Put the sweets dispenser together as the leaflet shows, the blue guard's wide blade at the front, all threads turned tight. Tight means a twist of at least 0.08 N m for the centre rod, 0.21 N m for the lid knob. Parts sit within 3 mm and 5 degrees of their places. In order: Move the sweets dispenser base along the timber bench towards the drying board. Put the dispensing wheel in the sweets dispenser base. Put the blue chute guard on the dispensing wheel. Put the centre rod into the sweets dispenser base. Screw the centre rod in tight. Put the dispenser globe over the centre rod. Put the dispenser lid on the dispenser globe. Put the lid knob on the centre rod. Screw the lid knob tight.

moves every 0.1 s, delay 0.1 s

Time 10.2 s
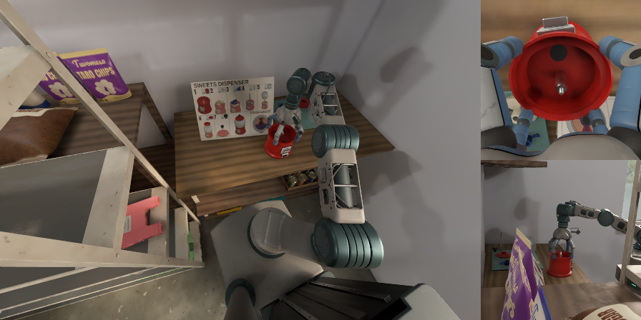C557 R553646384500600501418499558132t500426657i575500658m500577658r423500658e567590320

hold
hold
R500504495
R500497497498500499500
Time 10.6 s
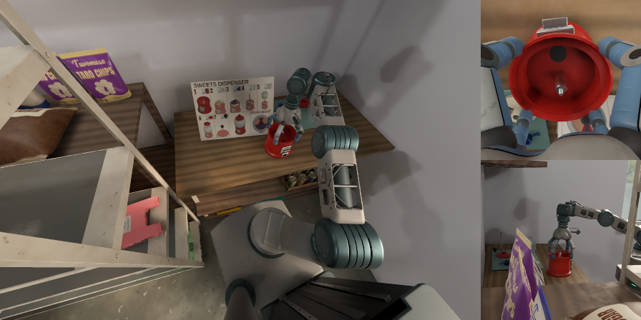C557 R553646384500600502418499557132t500426657i574500658m500578658r423500658e567591320

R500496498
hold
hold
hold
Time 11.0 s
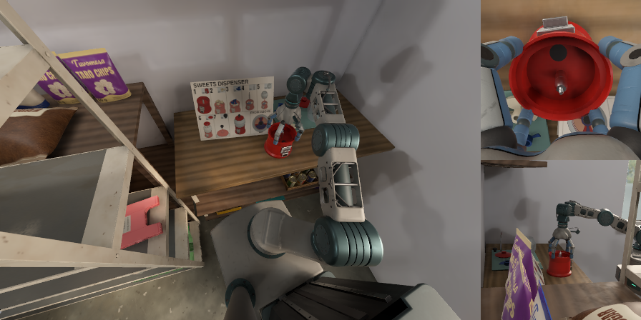C557 R553646384500600500418500558132t500426657i574500658m500577658r423500658e567590321

R498504497t500513501i480500501m500479501r521500501
R498505498t500501500i501500500m500501500r501500500
R498497498t500498500i502500500m500502500r498500500
R497486497t500496500i504500500m500504500r497500500
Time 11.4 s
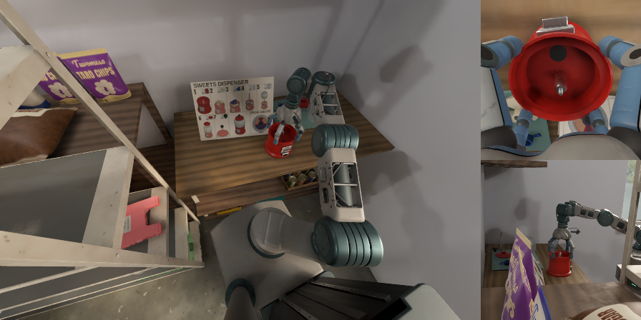C557 R554646384500600500418500558135t500425657i575500658m500579657r421500657e567590321

R497470497t500489500i511500500m500510500r491500500
R499460497t500483500i515500500m500513500r486500500
R499456491t500488500i513500499r489500500
R497457481t500494500
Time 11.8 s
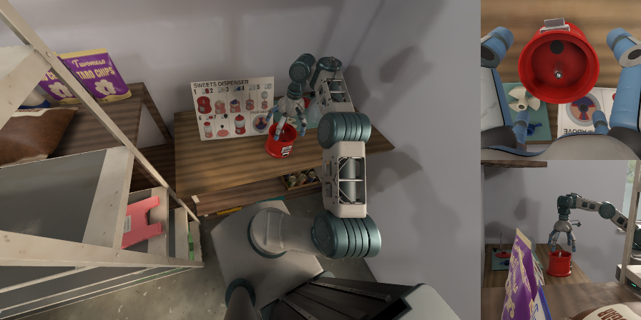C557 R553633383500600500418500558160t500409657i588500658m500590658r409500658e567579320

R495461466
R495467458i502500500
R496473463
R497480475
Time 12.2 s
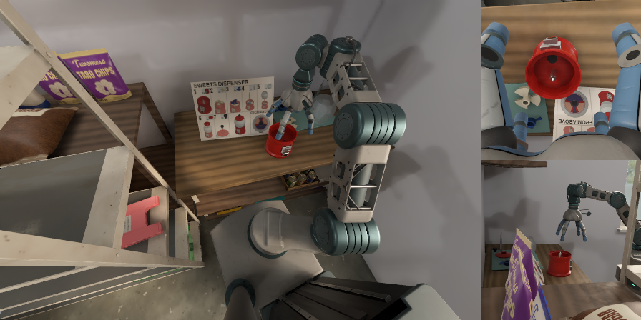C557 R551616369501600501418500558160t500407657i593500657m500593657r406500657e566562308

R498490489
hold
R500501499
hold
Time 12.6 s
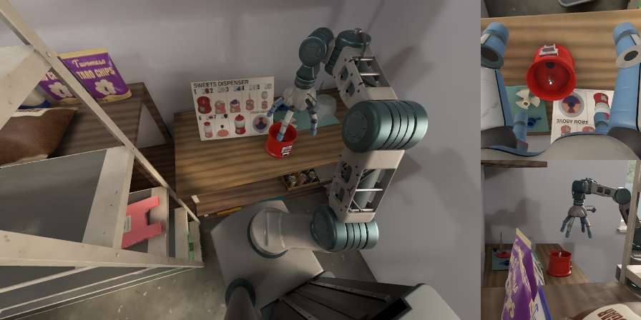C557 R550612364500600500418500558160t500407657i594500657m500593657r406500657e566556301

hold
hold
B500500505
B499500513
B499500524
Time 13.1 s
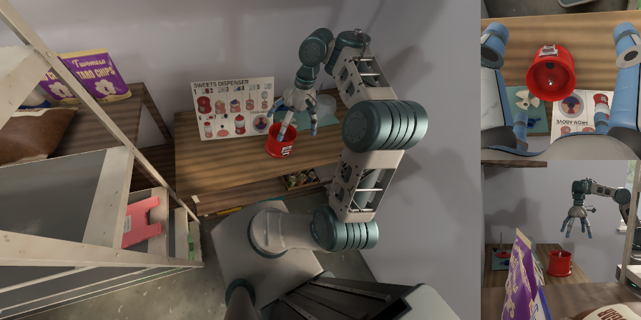C557 R550612364500600500418500558160t500407657i594500657m500593657r406500657e566556301

R499499500 B499500533
B498500542
B497500550
R500500500 B497500556
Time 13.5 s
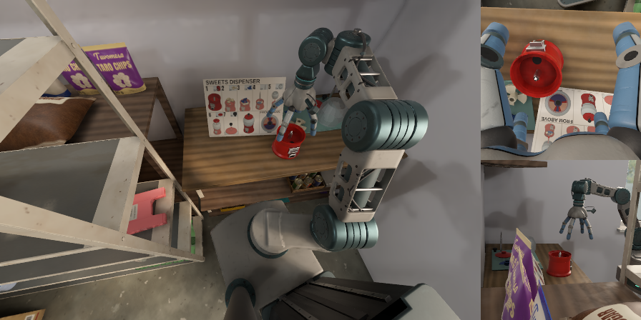C557 R550612364500600500418500557160t500407657i594500657m500593657r406500657e566556301

B498500562
B497500568
R499500500500499500500 B497500573
B496500576
